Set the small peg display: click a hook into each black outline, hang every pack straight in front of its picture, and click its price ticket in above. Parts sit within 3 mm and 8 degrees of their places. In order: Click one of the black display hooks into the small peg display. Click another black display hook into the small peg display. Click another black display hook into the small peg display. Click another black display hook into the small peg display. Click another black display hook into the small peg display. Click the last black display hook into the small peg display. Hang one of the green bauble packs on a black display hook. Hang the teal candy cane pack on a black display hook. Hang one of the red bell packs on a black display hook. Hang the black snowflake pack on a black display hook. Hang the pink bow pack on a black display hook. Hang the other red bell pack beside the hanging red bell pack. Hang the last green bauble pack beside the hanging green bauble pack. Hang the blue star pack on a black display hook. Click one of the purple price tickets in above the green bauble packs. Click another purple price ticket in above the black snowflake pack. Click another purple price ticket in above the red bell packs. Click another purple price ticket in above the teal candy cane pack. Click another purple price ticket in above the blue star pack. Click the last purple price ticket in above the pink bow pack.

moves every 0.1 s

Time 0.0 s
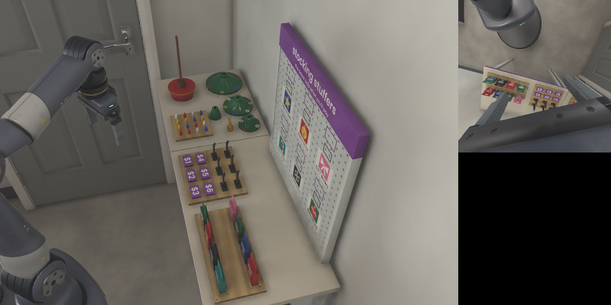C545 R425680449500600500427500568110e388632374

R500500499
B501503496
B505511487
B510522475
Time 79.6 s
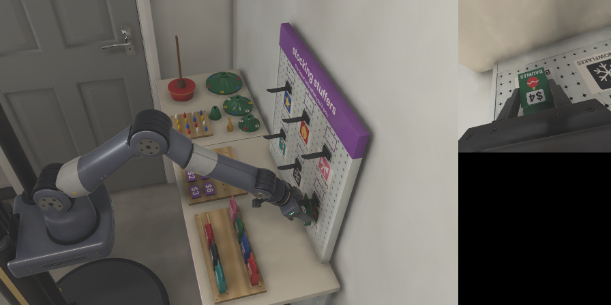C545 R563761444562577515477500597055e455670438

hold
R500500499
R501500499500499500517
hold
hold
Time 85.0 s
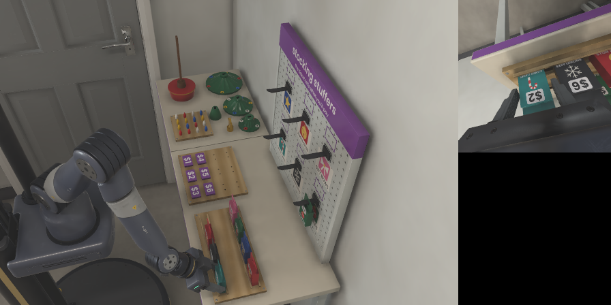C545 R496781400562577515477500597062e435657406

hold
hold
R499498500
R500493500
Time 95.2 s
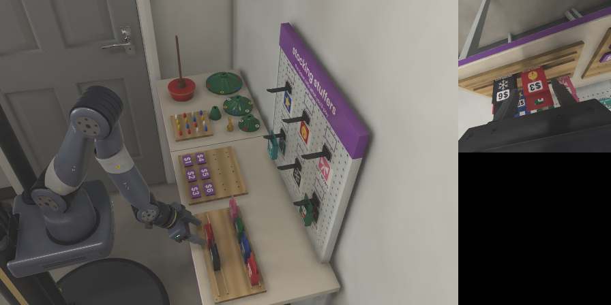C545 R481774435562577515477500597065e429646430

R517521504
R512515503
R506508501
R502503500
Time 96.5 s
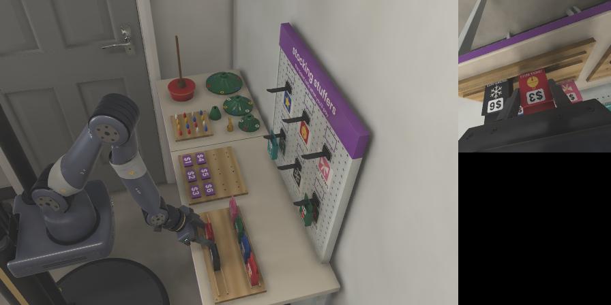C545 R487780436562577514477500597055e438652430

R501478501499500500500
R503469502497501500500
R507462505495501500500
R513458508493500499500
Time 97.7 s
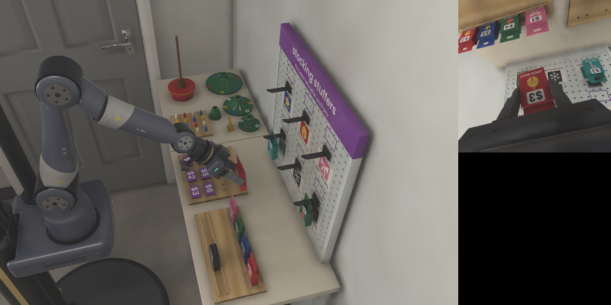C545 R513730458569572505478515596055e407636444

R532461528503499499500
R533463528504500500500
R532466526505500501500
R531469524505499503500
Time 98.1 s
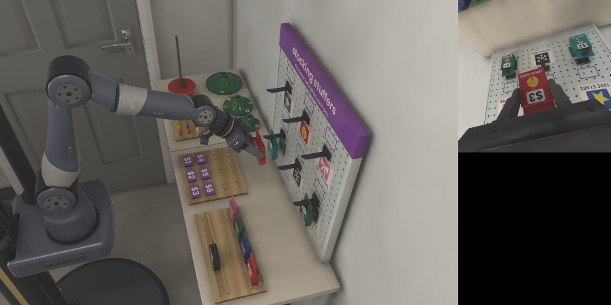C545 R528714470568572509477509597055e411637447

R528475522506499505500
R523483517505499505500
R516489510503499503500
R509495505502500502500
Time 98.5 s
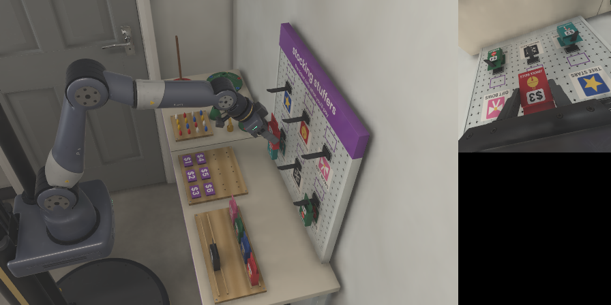C545 R537708477563576514476502597055e420641449

R503498501
hold
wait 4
R499499498
hold
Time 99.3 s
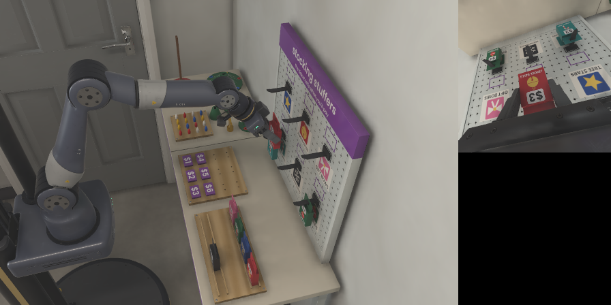C545 R537708477563576515476501597055e421642449

hold
hold
R506498500
R513499501501499500500
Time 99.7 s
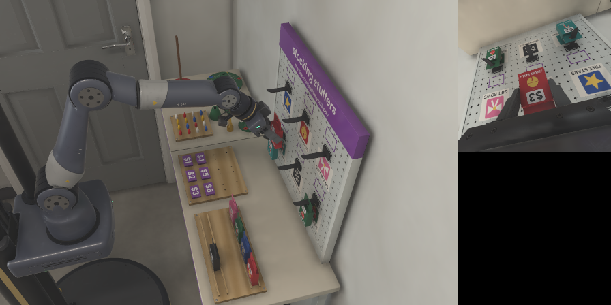C545 R538708477563576515476501597055e422642449

R518502503
R520503504
R523502506
R524502506
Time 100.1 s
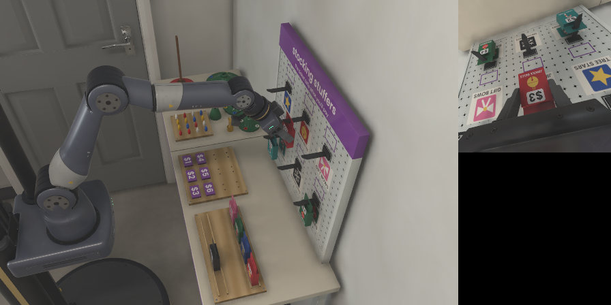C545 R549709480562577516475500597055e430647451

R519501505
R513500503
R506499501
R502500500
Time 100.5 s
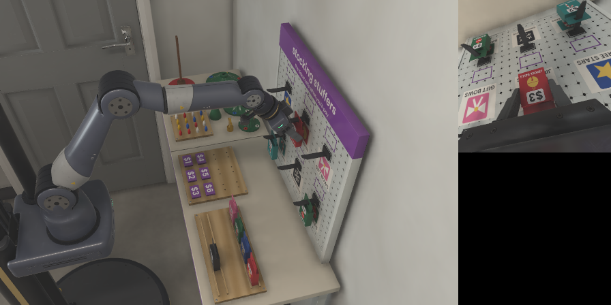C545 R554710481562577516475500597055e436651453

R500500499
hold
hold
hold
R499499499500500500517
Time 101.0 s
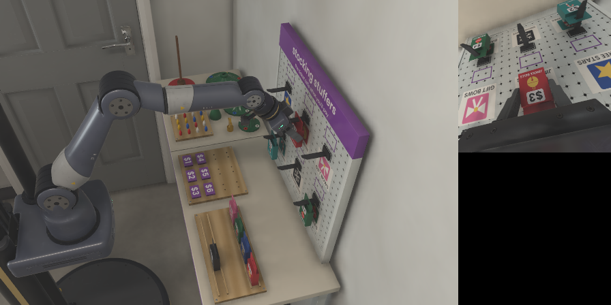C545 R555710481563576516475500597055e436652453

hold
hold
hold
hold
hold
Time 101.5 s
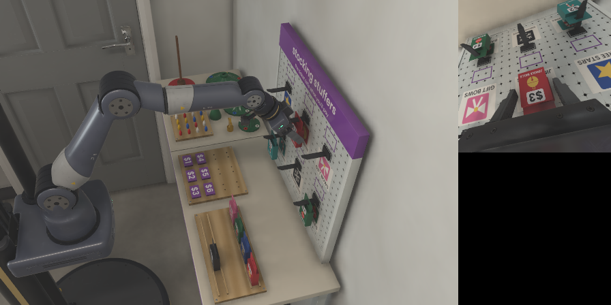C545 R555710481562577516475500597072e437652453

R497497499
R494494498
R488491496
R480489494499500499500
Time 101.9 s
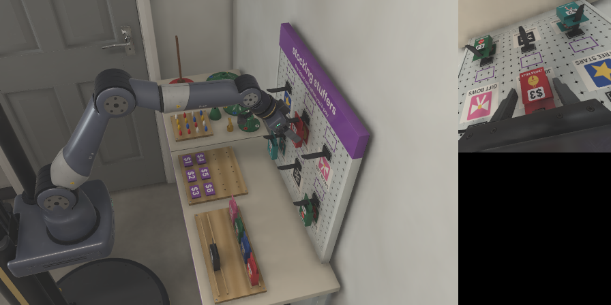C545 R551708480563576516475500597072e434650452

R472490489497501497493
R467496484495501495500
R466505478493501494500
R467514473491501494500
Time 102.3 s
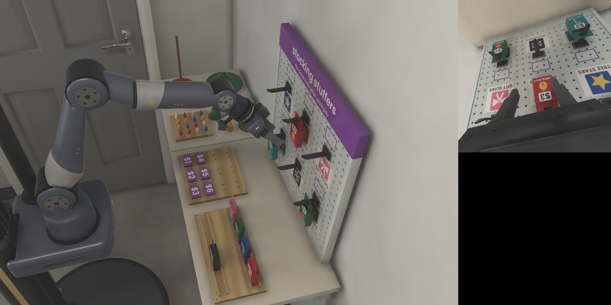C545 R537708472569572508477511597065e420641449

R467521469490501494500
R467525467491500496500
R466528466493499498500
R465530465494500499500
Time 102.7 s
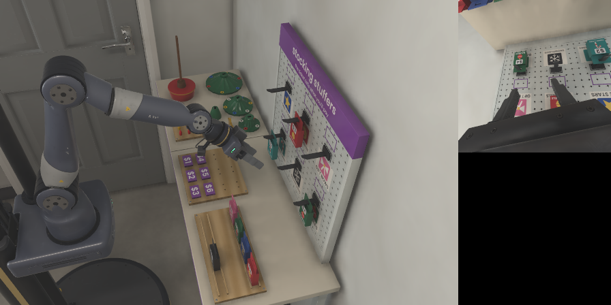C545 R523719458573569500478524594065e409636445

R466530465495500500500
R467531466496500501500
R467532465497500502500
R468531466498501503500
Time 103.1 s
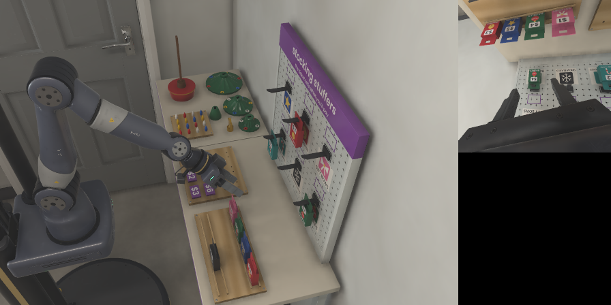C545 R508733443572570496477529593065e404635441

R469532466500501504500
R469533467501501504500
R469534466502502504500
R469534466503502505500
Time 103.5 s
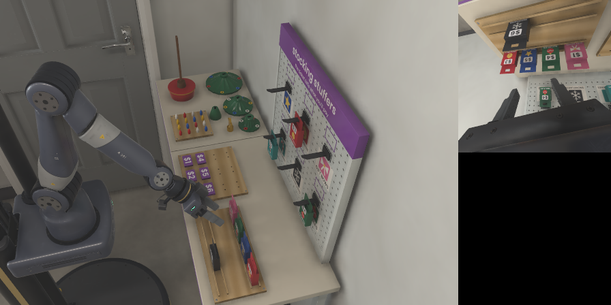C545 R494748429568573496478525594065e406635437

R471534468506502505500
R472536469509502505500
R475533474511501504500
R480528482511500503500
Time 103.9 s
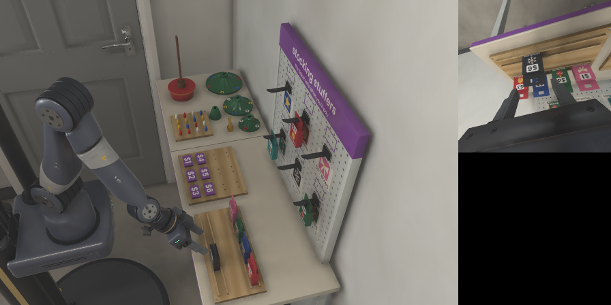C545 R483762417563577506478510597065e414639427

R486521489510499502500
R493513495508498501500
R497506498505499500500
hold
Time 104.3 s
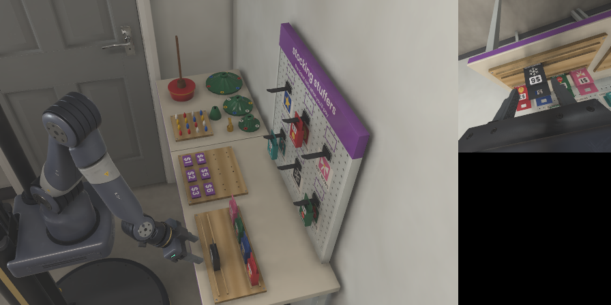C545 R480767415562577515476500597065e419642419

hold
hold
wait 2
R500500501
hold
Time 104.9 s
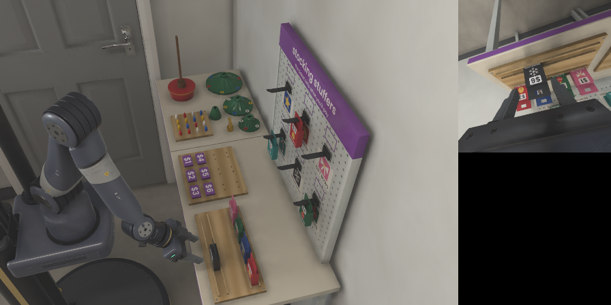C545 R480767415562577515476500597065e419643419

hold
hold
R503504501
R507509502
R514516504
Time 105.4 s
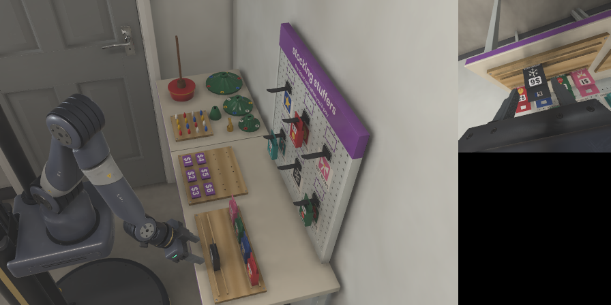C545 R482770416562577515476500597065e422644419

R518522505
R519524505
R517521504
R511514503499500499500
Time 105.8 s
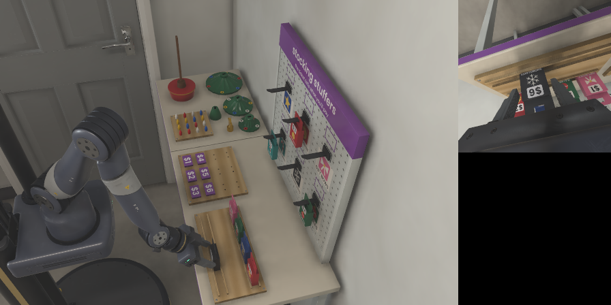C545 R490779417562577515476500597065e434652417

R506507502
R503503500
hold
hold
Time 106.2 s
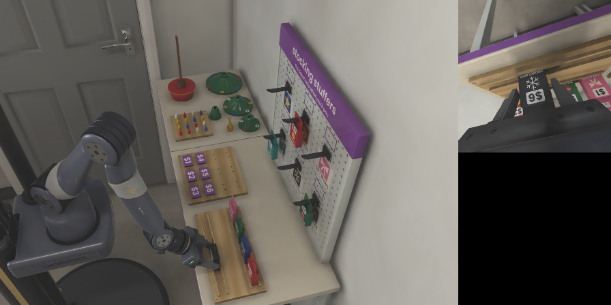C545 R492782418562577515476501597065e437654417

R499499500500500500488
hold
hold
R499500500
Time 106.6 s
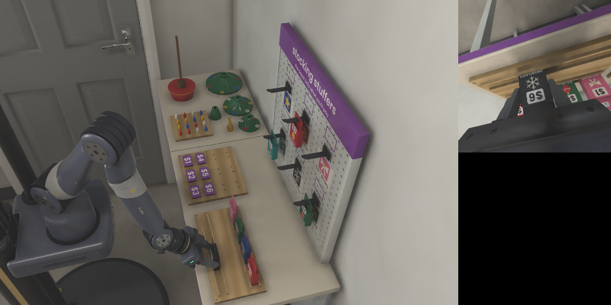C545 R491781418562577515476501597055e437654417

R499499500
R499494500
R500487500
R501476501
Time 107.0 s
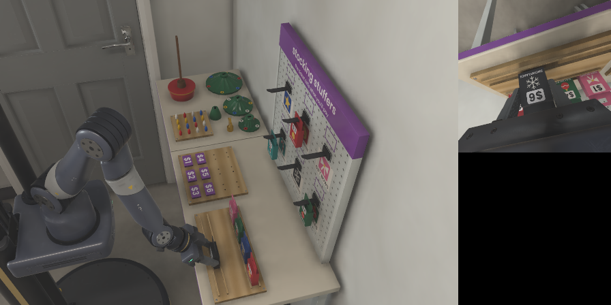C545 R491778418562577515476501597055e435652418

R502466502499501499500
R506460506496502497500
R510459511494502495500
R516461520494501494500
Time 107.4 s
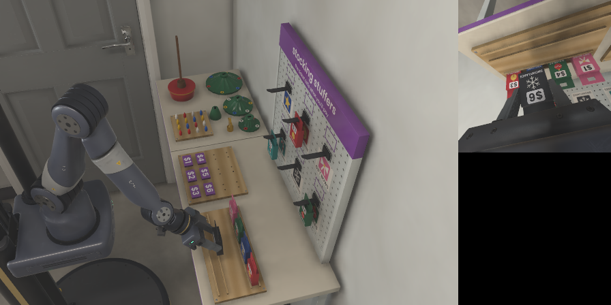C545 R495761421567574508479508597055e422642426

R522466528495500493500
R527472535496498494500
R528478538498497496500
R529483541499497497500
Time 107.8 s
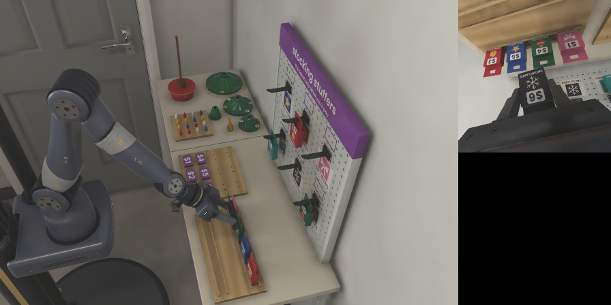C545 R505750435571570506478514596055e417639436

R530488541500497497500
R530492542501497498500
R530495542
R530499543502498501500
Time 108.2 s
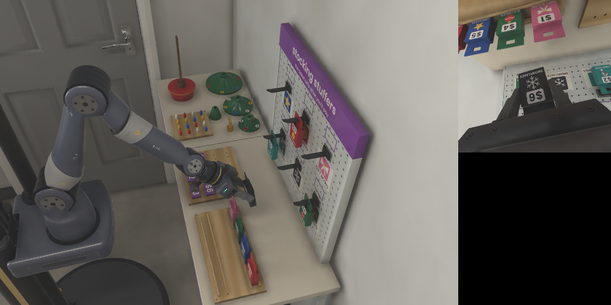C545 R520746455572568510474514596055e422642443

R530503542503499502500
R529510540504500504500
R527517537505501506500
R522521529505501507500
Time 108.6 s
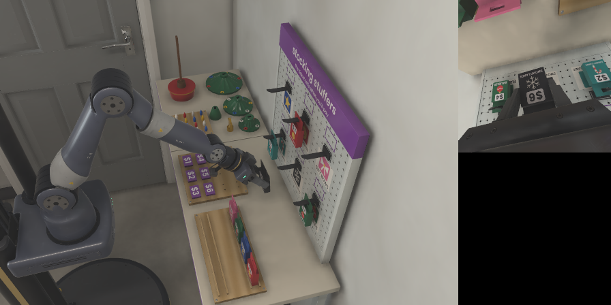C545 R533752472567573513474507596055e433649451

R517521522505502507500
R510515513504501505500
R506509506503501503500
R502502501
